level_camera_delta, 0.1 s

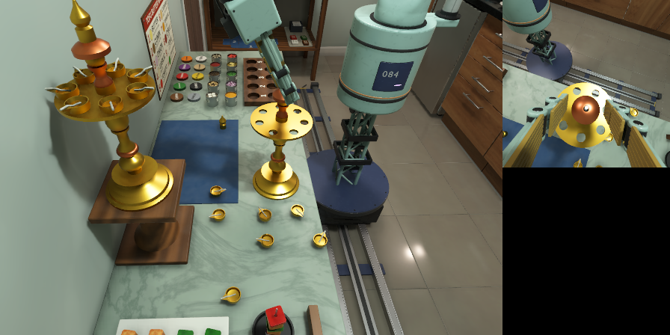R 82 382 672, 43 90 10, 24 0 -97, 72. Camera 726, 1 70 71, 100 -1 0

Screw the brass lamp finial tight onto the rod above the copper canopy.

R500486503500495501500
